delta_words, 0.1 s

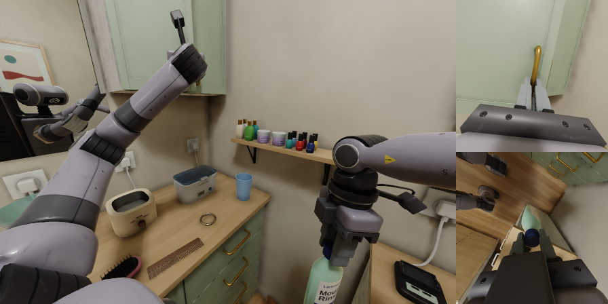R 216 289 234, 0 100 0, 6 0 100, 30. L -143 -128 570, -29 -24 93, 96 0 30, 10. Head 43 18. Camera 475, 0 31 95, 100 0 0

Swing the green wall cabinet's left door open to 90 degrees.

R right 1 up 1 tipaway 0 close 21 L right 10 up 1 near 45 cw 7 tipleft 1 close 10
